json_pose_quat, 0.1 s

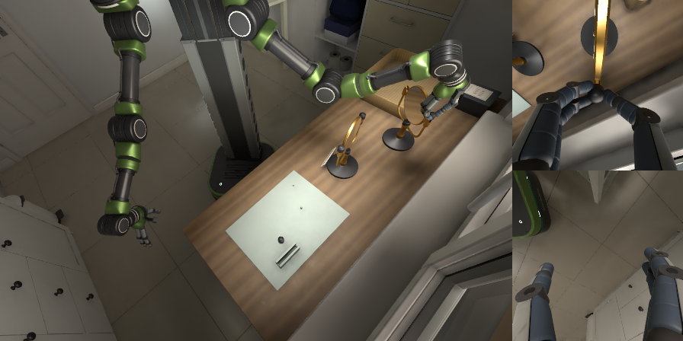R 646 -212 -10, 0 0 -100, 100 0 0, 126, tips 0 -75 146, 12 74 147, -12 74 147. L 255 865 252, -1 -1 -100, -19 98 0, 12, tips 0 15 144, 12 -14 146, -12 -15 146. Base. Camera 948 405 946, -53 -17 -83, -11 98 -13
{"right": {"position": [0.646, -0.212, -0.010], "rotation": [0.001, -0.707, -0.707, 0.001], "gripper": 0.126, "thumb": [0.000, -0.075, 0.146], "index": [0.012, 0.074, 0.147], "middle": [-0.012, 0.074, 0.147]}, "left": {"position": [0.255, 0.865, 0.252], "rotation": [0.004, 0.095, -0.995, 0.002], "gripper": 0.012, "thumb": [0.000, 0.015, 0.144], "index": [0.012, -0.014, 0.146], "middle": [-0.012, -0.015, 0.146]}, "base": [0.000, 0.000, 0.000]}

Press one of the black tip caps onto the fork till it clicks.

{"left": {"position": [0.253, 0.867, 0.250], "rotation": [0.000, 0.099, -0.995, 0.001], "gripper": 0.000, "thumb": [0.000, -0.012, 0.130], "index": [0.012, 0.011, 0.133], "middle": [-0.012, 0.010, 0.133]}}
